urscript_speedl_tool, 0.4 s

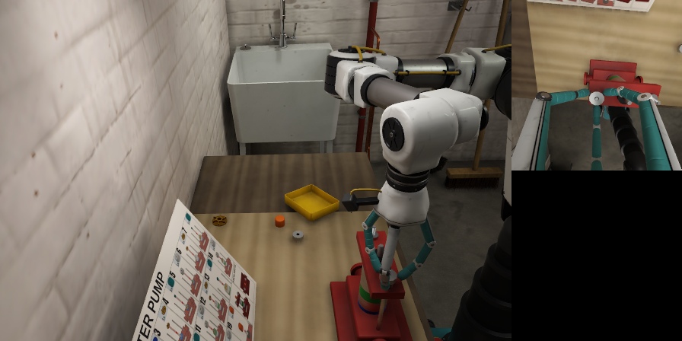R 206 565 495, 0 100 0, 47 0 88, 32, tips 0 -23 199, 19 11 200, -20 11 200. Camera 788, -3 56 83, 100 5 0

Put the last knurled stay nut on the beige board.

speedl(in_tool([0.000, 0.001, 0.001, -0.01, 0.02, 2.12]), a=5)
rq_move(204)
set_thumb([0.000, -0.001, 0.003])
set_index([0.003, 0.002, -0.001])
set_middle([-0.002, 0.002, 0.000])
